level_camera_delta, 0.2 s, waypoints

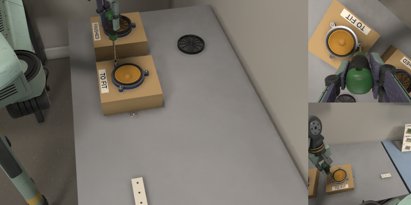R -129 608 827, 0 100 0, -75 0 67, 31. Base. Camera 873, 0 77 64, 100 0 0

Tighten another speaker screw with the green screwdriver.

R501500501500443500487 B500500500
